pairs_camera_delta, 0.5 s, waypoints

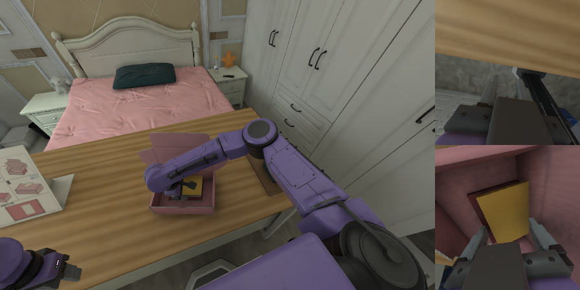R -142 180 680, 22 37 90, 1 -93 38, 89. L -414 365 424, 3 72 69, 94 -25 22, 40. Base. Head -21 48. Camera 688, 0 -67 -74

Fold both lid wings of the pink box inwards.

R: position x=+23 y=-63 z=-100 rotation rx=+0.1 ry=+0.0 rz=+0.0 | L: position x=+0 y=+0 z=+0 | base forward=+0 left=+0 turn_left=+0.0
